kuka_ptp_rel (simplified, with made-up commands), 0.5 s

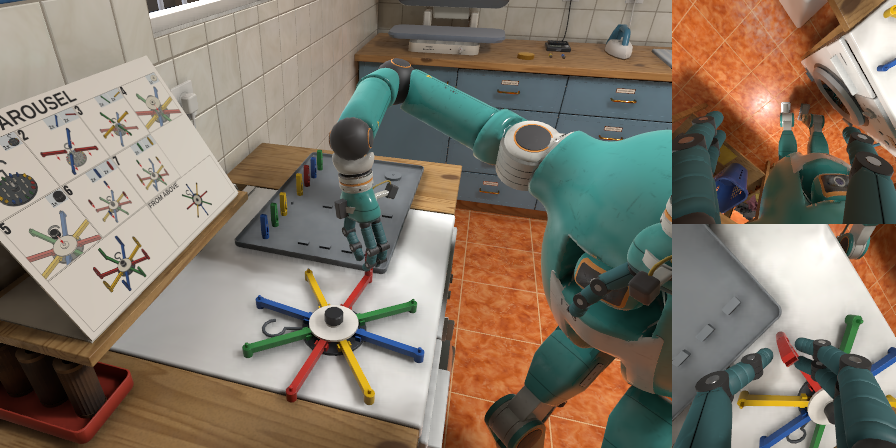R joints 94 104 -62 124 -68 82 132, 394 -316 57, -6 14 -99, -2 99 14, 23, tips 0 -21 146, 12 20 146, -12 19 146. L joints 118 64 -43 124 -58 112 6, 346 136 206, 0 0 -100, 0 -100 0, 126, tips 0 75 145, 12 -74 147, -12 -74 147. Torso joints 380. Base. Camera 807 272 589, -43 -73 -54, -86 51 -1

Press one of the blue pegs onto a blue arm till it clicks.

R: PTP_REL {A1 5.38, A2 -0.10, A3 5.41, A4 -3.45, A5 5.82, A6 9.55, A7 0.94}
